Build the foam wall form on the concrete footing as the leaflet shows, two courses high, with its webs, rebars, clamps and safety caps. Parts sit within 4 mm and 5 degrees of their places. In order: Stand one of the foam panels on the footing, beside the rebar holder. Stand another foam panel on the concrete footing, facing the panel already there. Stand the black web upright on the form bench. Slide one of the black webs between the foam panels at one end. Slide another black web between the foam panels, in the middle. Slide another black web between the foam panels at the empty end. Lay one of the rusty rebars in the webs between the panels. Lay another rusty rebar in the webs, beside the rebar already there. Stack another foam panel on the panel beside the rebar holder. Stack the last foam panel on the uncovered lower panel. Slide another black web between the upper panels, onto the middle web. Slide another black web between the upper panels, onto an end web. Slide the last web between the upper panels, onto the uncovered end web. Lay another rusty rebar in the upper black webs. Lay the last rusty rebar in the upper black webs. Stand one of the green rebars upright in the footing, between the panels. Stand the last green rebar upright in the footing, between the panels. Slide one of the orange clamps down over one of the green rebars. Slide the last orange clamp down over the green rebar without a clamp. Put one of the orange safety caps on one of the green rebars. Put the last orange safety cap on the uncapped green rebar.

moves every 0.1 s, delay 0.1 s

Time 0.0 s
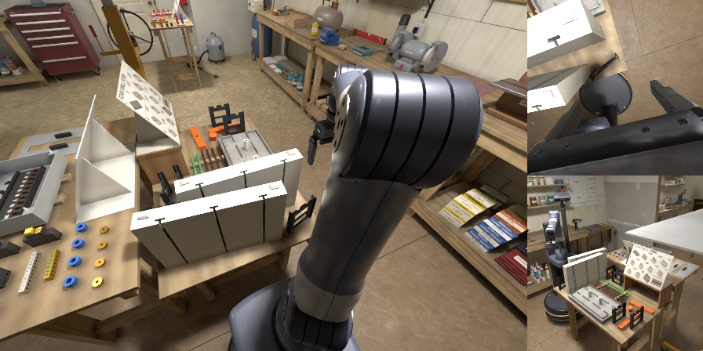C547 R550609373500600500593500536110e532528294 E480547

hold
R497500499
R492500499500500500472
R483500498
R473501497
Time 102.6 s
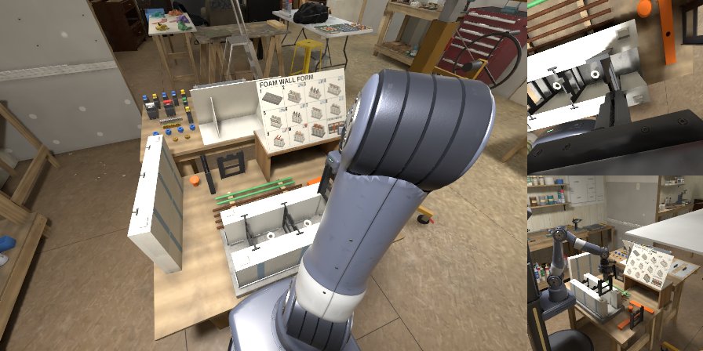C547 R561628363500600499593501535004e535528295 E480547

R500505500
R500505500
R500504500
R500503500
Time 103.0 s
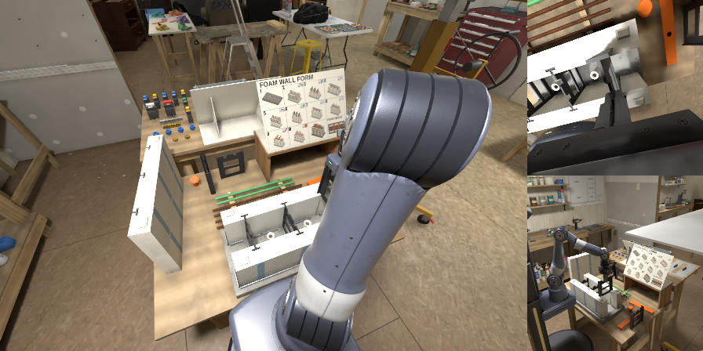C547 R561630364500600499593501535004e536529296 E480547

R500502500
hold
hold
R500502499
R500506499
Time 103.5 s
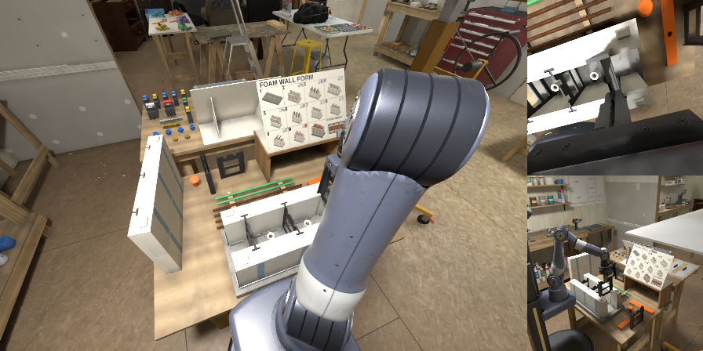C547 R561631364500600499593501535004e536529296 E480547

R500511500
R500517500
R500524500
R500529500
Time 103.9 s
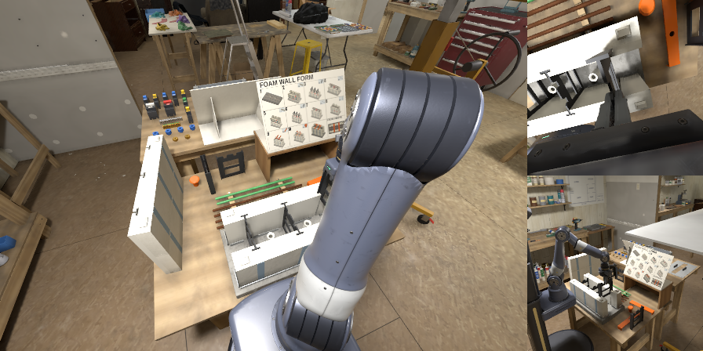C547 R561638364500600499593501535004e537530300 E480547

R500534500
R500537499
R500536500
R500531500
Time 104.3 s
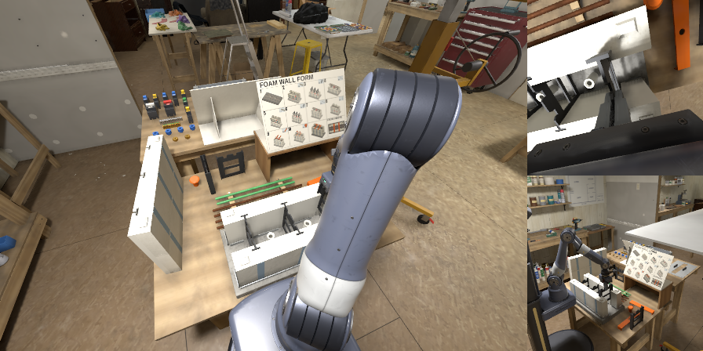C547 R561653363500600499593501535004e541534310 E480547

R500525500
R500519500
R500513499
R500508499
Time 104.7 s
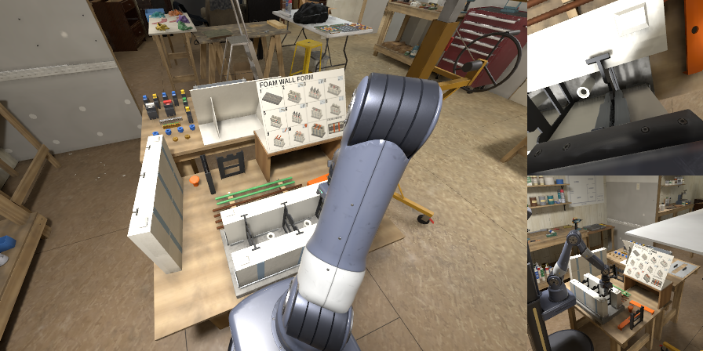C547 R561663364500600499593501535004e543537316 E480547

hold
R500501500500500500525
hold
hold
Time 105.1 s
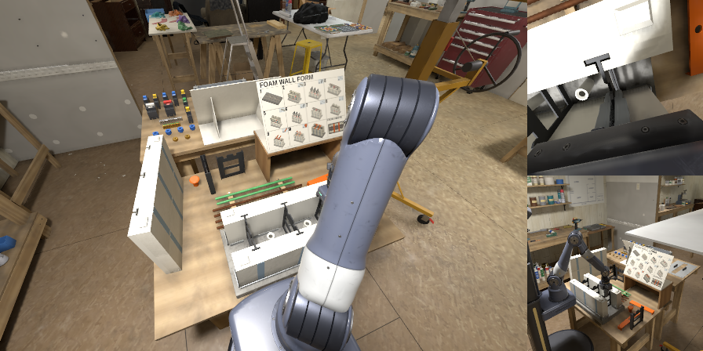C547 R561665363499600499593501536010e544538317 E480547

hold
hold
hold
hold
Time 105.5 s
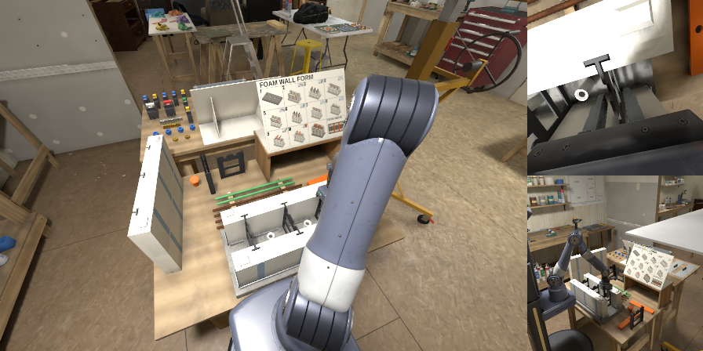C547 R561665363500600499593501535029e544538317 E480547

hold
hold
R500493500
R500486500
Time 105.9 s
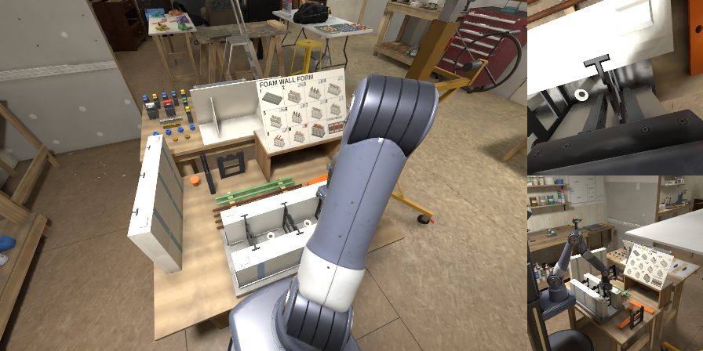C547 R561664363500600499593501535029e543538316 E480547

R500478499
R499471499500502500492
R495464501500507500500
R491460503500512500500
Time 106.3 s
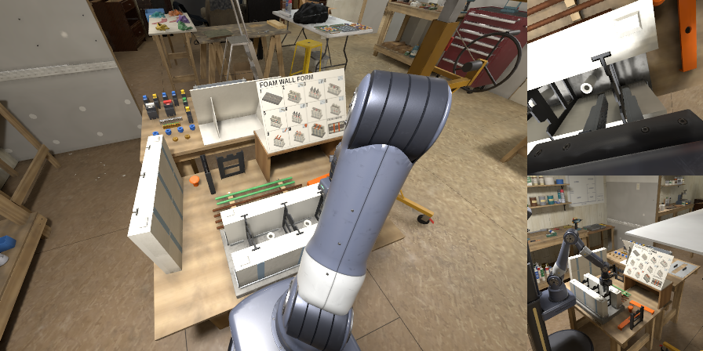C547 R560652364500600499595501531020e540533308 E480547

R484463506500514500500
R476470509500515500500
R468480512500516500500
R464488514500517500500
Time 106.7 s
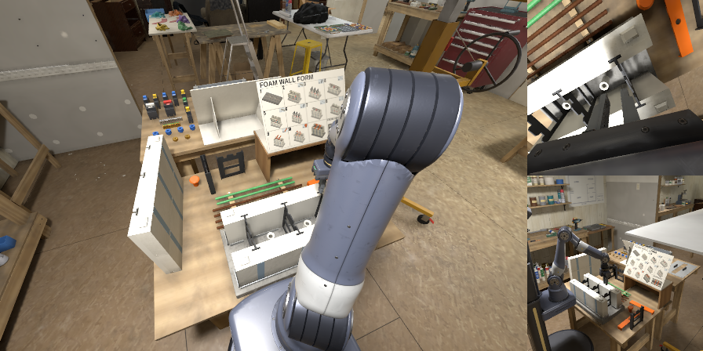C547 R550639368500600499600500508021e534530301 E480547

R462495514500518500500
R462500514500518501500
R464503514500518501500
R465505513500518501500
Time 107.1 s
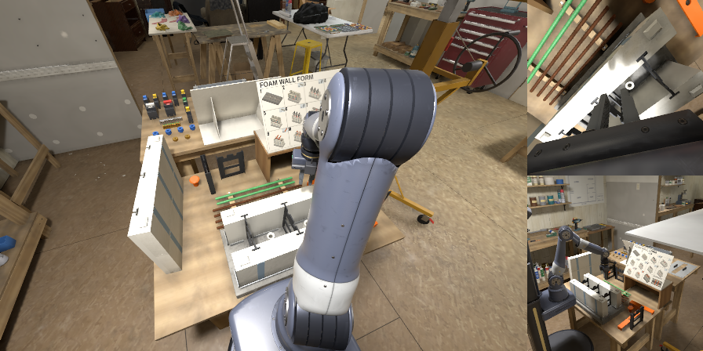C547 R533638374500600499598500481021e529531305 E480547

R466508513501518500500
R467510513501518500500
R468513512500518501500
R469515512500518501500
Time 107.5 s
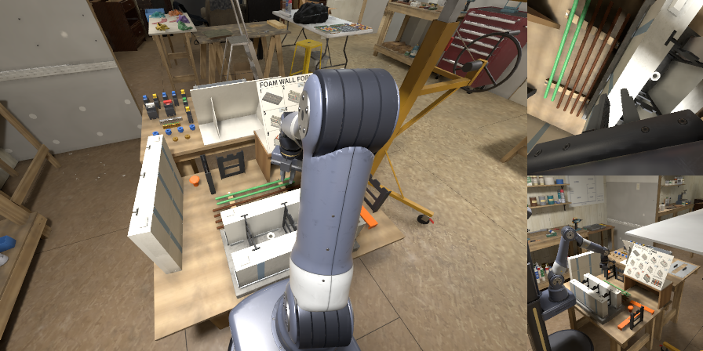C547 R520641379500600499591500458021e526533309 E480547

R470518511501518500500
R471521511501518500500
R474525510500518501500
R477529509500518501500
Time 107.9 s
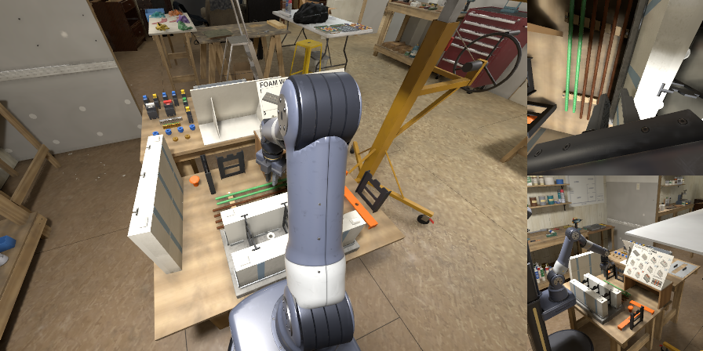C547 R507650384500600499576499435021e520537318 E480547

R480533507501517500500
R483536506501517500500
R487540505501518501500
R491543504500517501500
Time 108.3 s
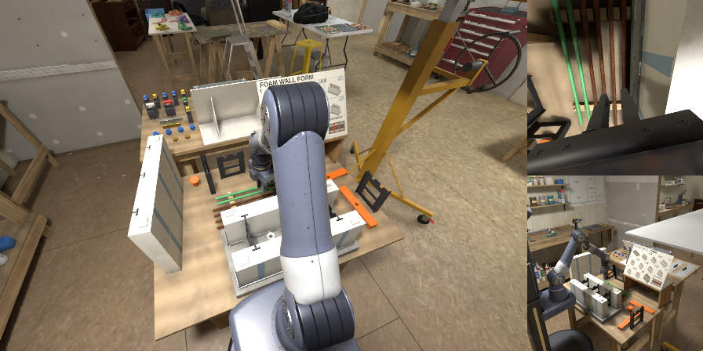C547 R498668387500600500552500415021e513547331 E480547

R495539501500514500500
R498531500501510500500
R500522499501507500500
R501515499500505500500
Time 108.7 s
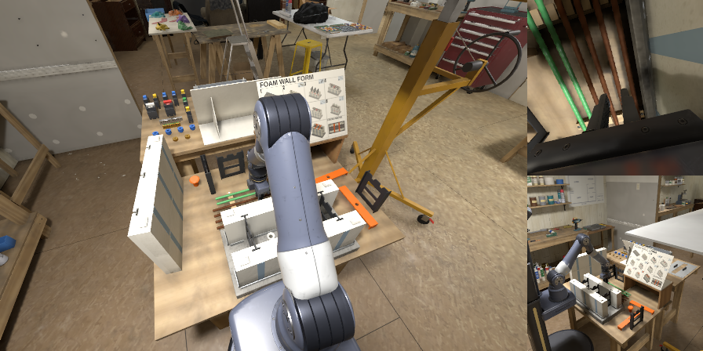C547 R496682387500600500538500407021e510554338 E480547

R500507500
hold
hold
hold
hold
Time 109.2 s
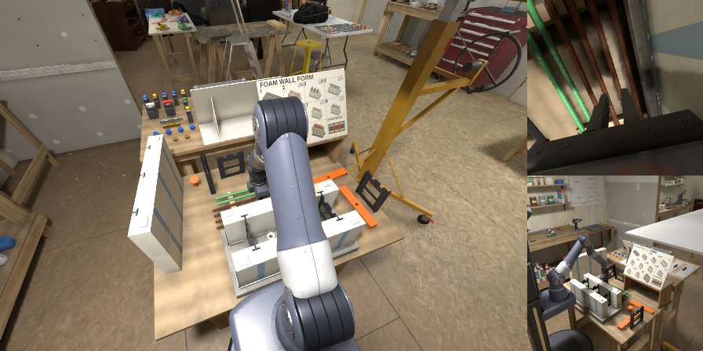C547 R496685387500600500535500406021e510557340 E480547

hold
R501499499
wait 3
R501501499
R501503499
R501505499
R500508499
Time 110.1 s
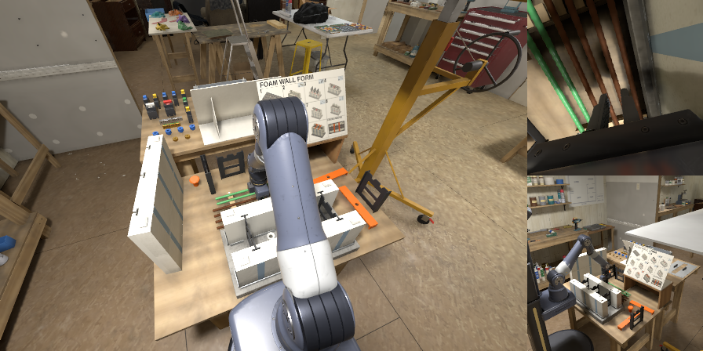C547 R497686387500600500535500406021e510558341 E480547

R500512498
R501515498
R501517498
R501519498
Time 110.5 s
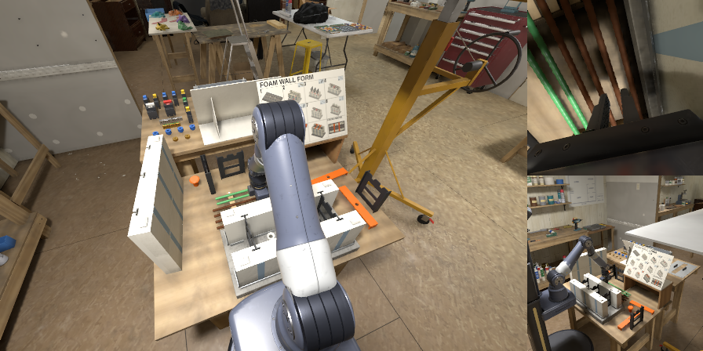C547 R497692387500600500535500406021e509562344 E480547

R501519499
R501516500
R500512500
R500510499
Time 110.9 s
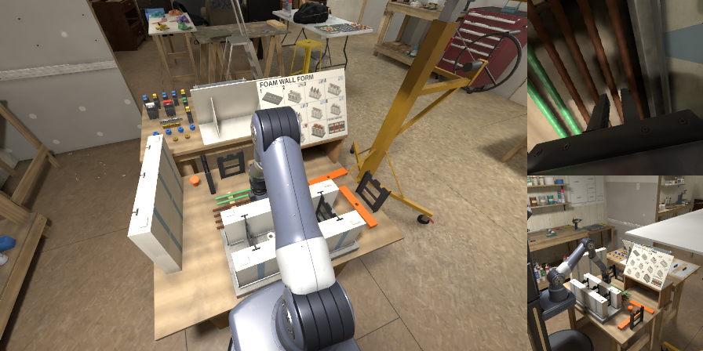C547 R497700387500600500535500406021e508567348 E480547

R500506499
R501502499500500500479
R501500499
R500501500
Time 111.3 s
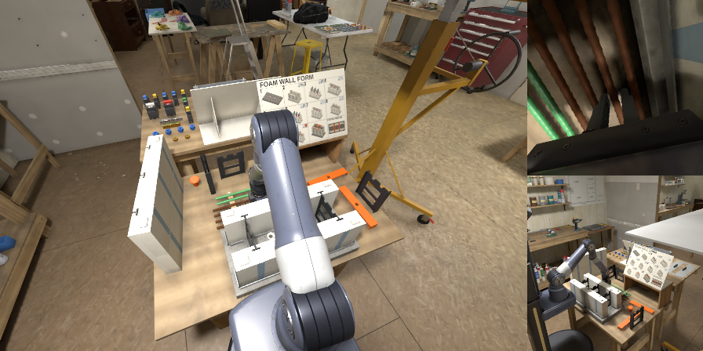C547 R497702387500600500535500406014e508568349 E480547

hold
hold
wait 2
R500495499
R500488499
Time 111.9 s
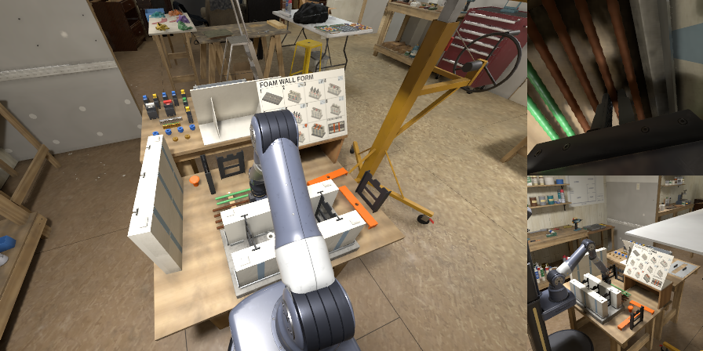C547 R497702386500600499535499406012e508568348 E480547

R501476500501500500500
R501465499
R501452499
R501447499
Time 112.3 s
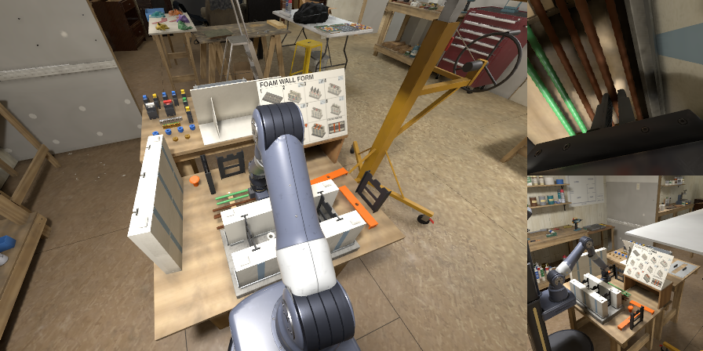C547 R497688386500600500535500406012e510558341 E480547

R501445498
R503445496
R507446490
R512451483
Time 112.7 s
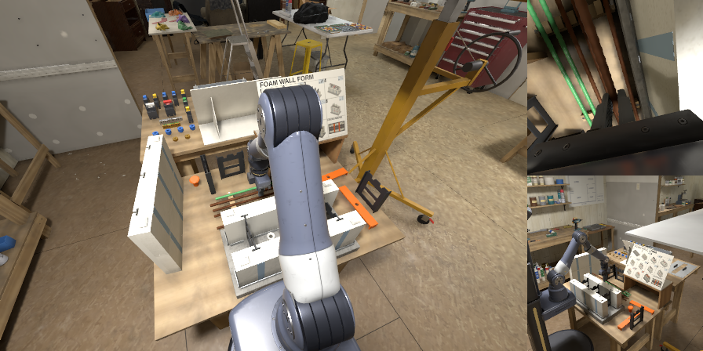C547 R498664384500600500535500406012e514544327 E480547

R517458474
R521467468
R526477461
R529486457
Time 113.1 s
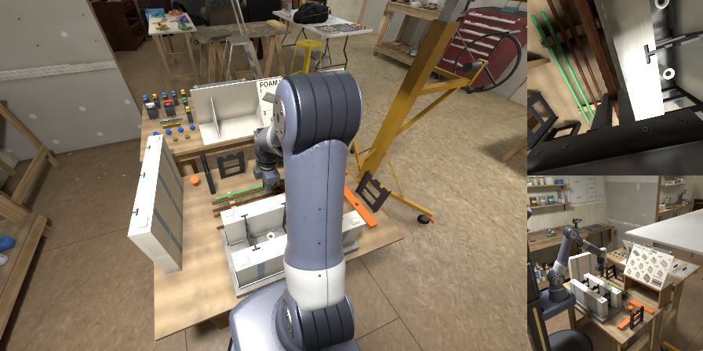C547 R507650371500600501535501406012e520533310 E480547

R528493458
R525499463
R518507473
R511513484
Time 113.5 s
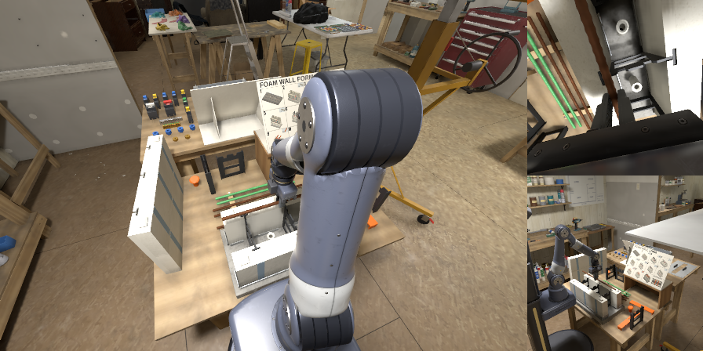C547 R517650356500600501535501406012e525529298 E480547

R506514492
R502511497
hold
R500500500
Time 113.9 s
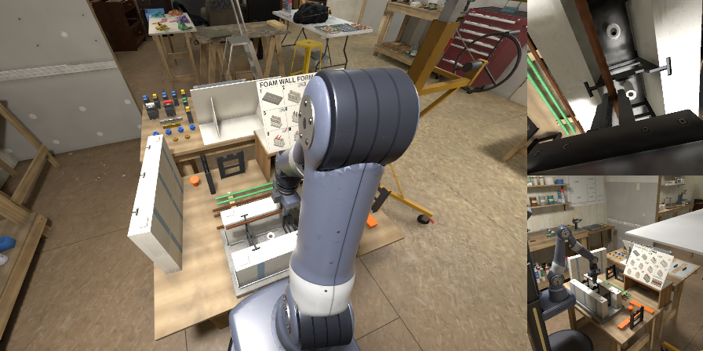C547 R519655354500600500535500406012e525530301 E480547

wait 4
R500499500
hold
hold
hold
R501499500
R501500500
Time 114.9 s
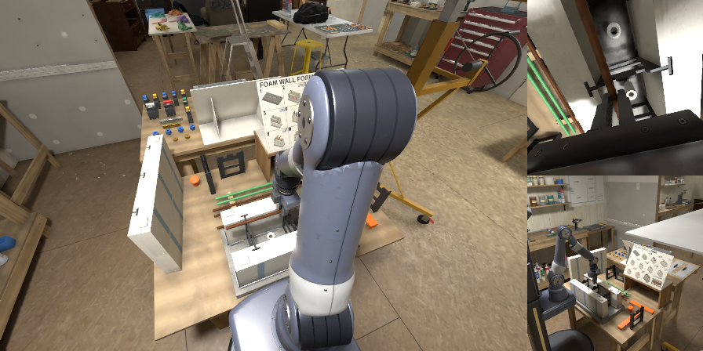C547 R519655354500600500535500406012e525530302 E480547

R500501500
R499503499
R499504499499500499500
R500503499
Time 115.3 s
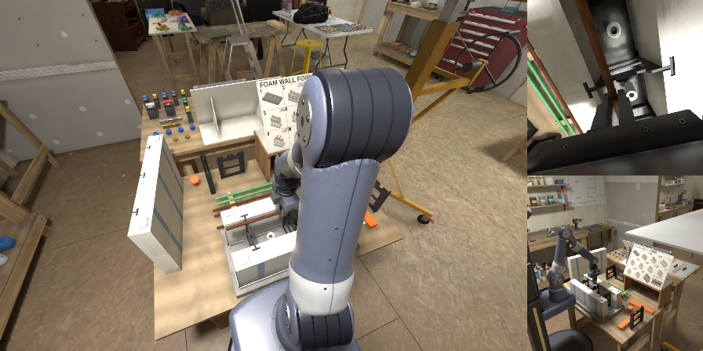C547 R518657354500600499535499406012e524531304 E480547

R500503500
R500504499
R500504499
R501503500
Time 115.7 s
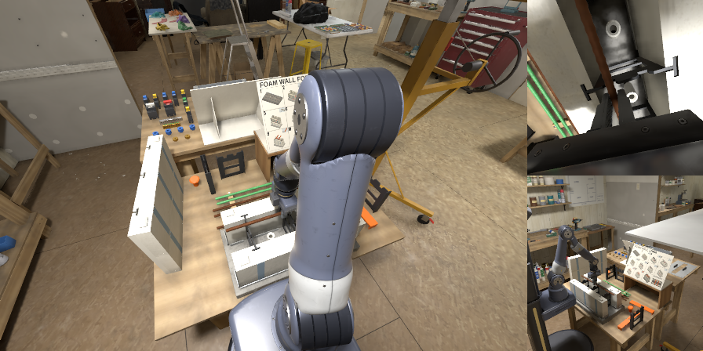C547 R518659354501600499535499406012e524531305 E480547

R501503500
R501504500
R500504500
R500504500
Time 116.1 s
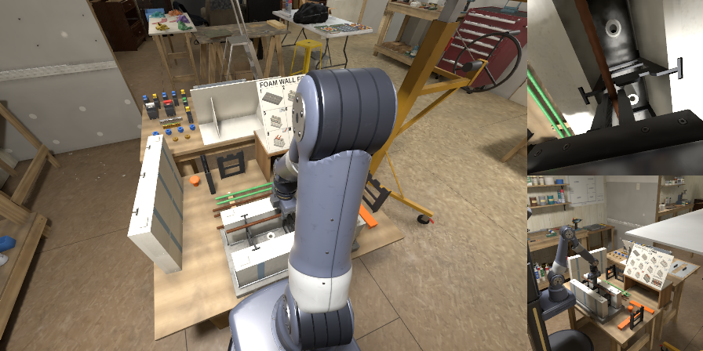C547 R518662354501600499535499406012e524532308 E480547

R500503499
R501502499
R501498499
hold
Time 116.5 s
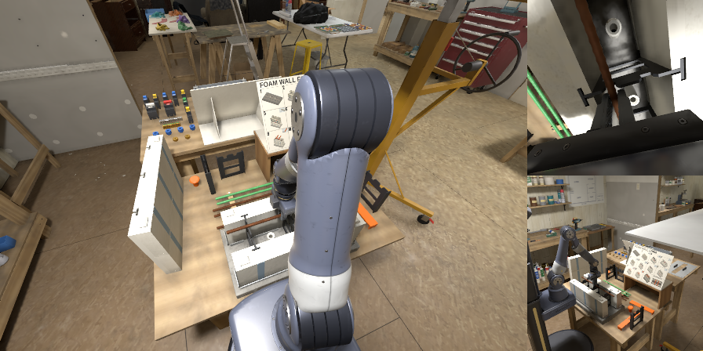C547 R518662354501600499535499406012e524532308 E480547

R500499500
hold
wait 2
R501500500500500500510
R501499500500500500508
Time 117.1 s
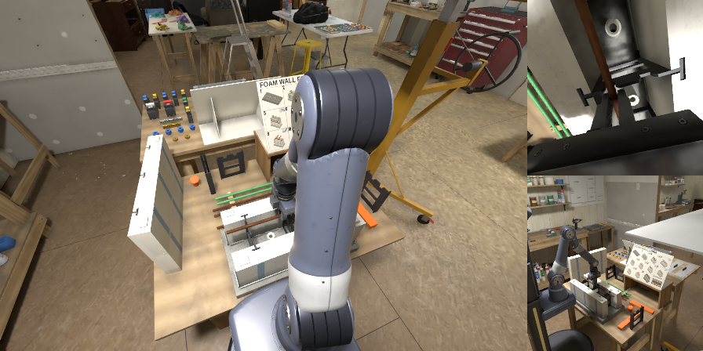C547 R518662354501600499535499406012e524533308 E480547

hold
hold
R500500499
hold
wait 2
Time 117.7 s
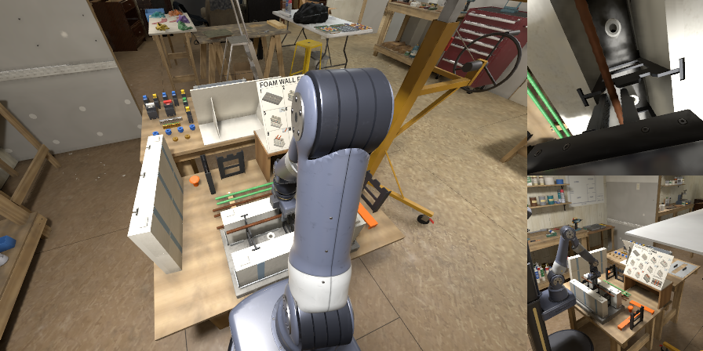C547 R518662354501600499535499406020e524532308 E480547

R500493500
R500486500
R500478499
R500473500
R497473505498500500500
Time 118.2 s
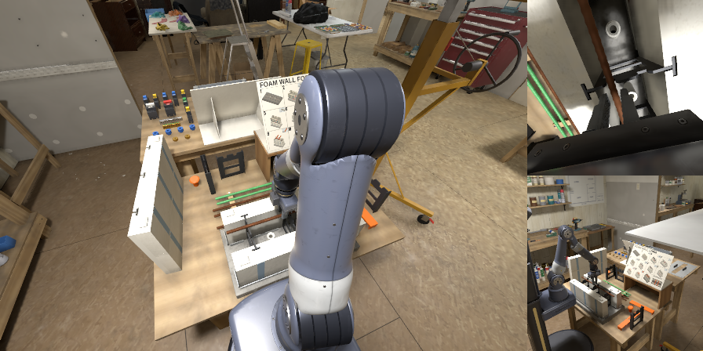C547 R518655354501600499535499406020e525530300 E480547

R494476511497500499500
R488483520496500499500
R482491527496500499500
R478500535495500498500
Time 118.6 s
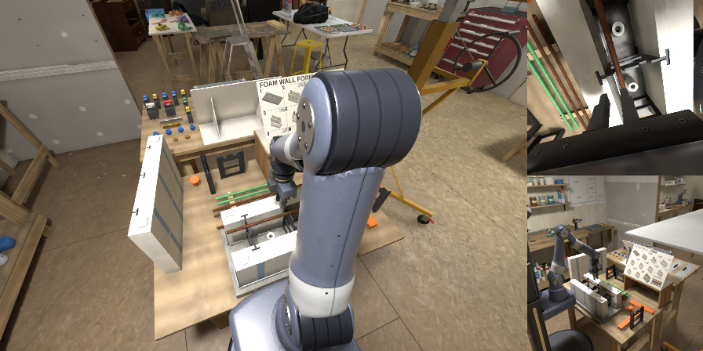C547 R514646361502600495535494407020e523531304 E480547

R476508538494500498500
R476519537493500498500
R479527533493500497500
R483536526493500497500
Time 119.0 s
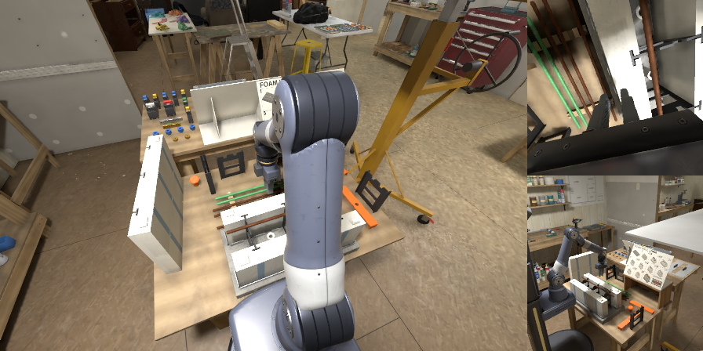C547 R505650374505599486535485407020e517538319 E480547

R487543520494500498500
R491547513494500499500
R495548508494500499500
R498542504496500498500
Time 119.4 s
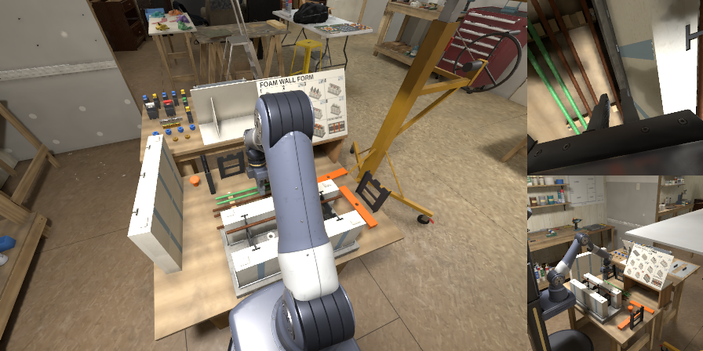C547 R498671384509596474534473410020e509558341 E480547

R499534501497500499500
R500523499
R501514499500500500500
R501506499
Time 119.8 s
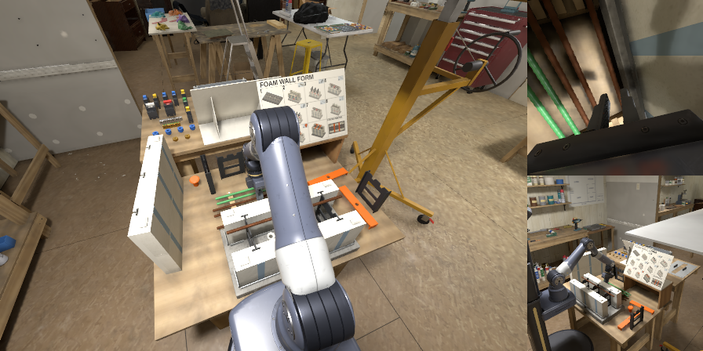C547 R498685385511595470534468411020e507567347 E480547

R500501500500500500500
hold
hold
R501499499
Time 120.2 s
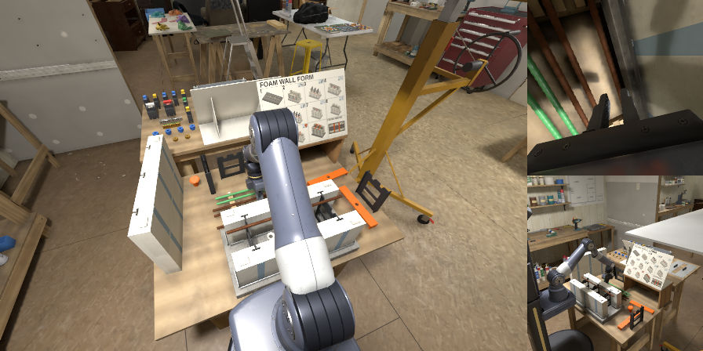C547 R498686385511595470533468411020e507567348 E480547

hold
R501499499
R501498499
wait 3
R501501498
R501503498
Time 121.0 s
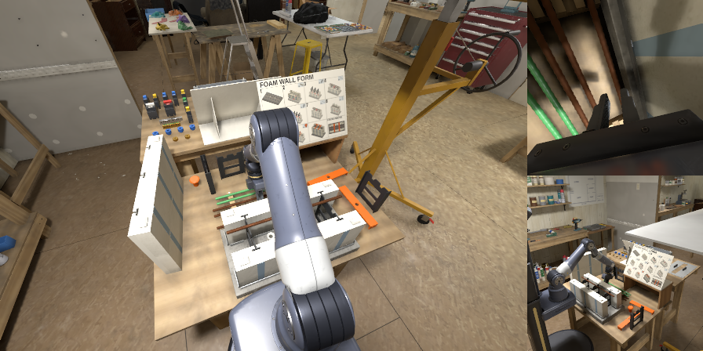C547 R498685385511595470533468411020e507567347 E480547

R501505497
R501507496
R501511494
R502514493500500499500
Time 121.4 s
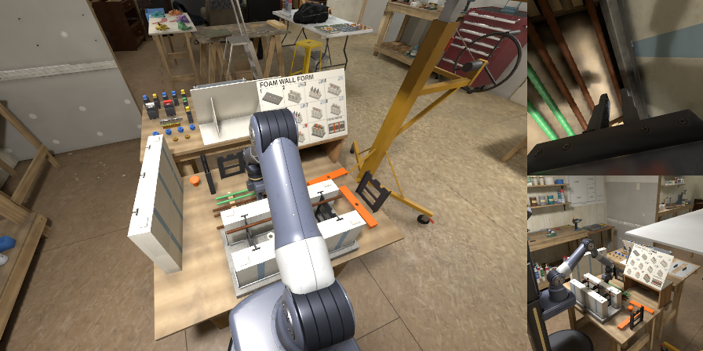C547 R498688383511595470533468411020e507568348 E480547

R503516493
R503517493
R502517493
R502515494
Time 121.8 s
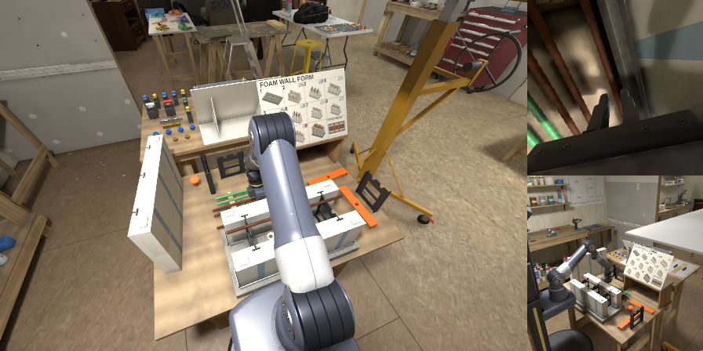C547 R499696380512595470533467411020e506572350 E480547

R502512495
R502510496
R501506498
R501502498500500500480
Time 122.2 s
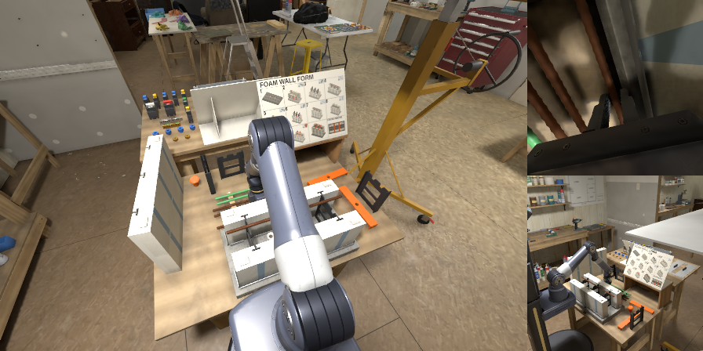C547 R499701379512595470533468411020e506575352 E480547

R501501498
R501501499
hold
hold
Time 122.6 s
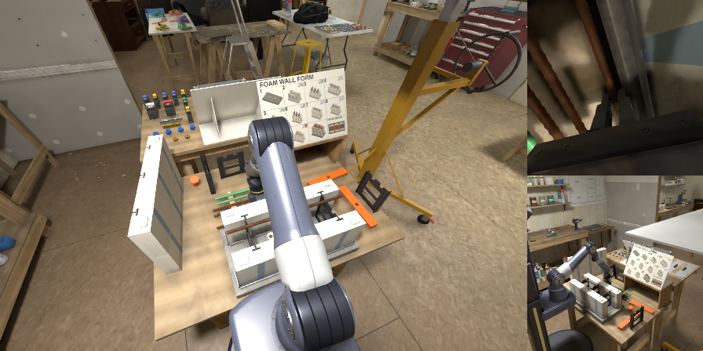C547 R500701379512595470533468411012e506575352 E480547

R500495500
R499488502
R499476504500500500500
R499466506
R499455504501500500500
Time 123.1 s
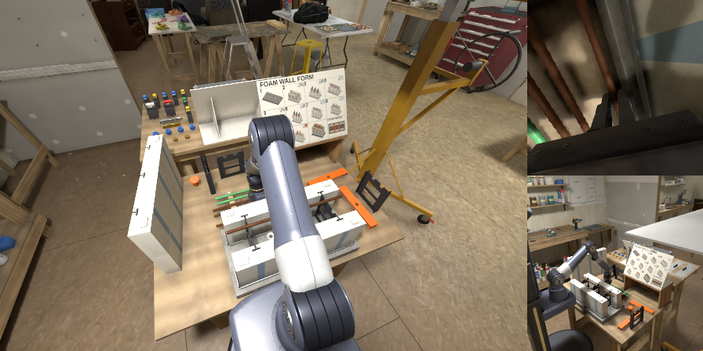C547 R499695380512595470533467412012e507569349 E480547

R500448501503500501500
R500445500504500502500
R501445499505500502500
R503446495506500501500
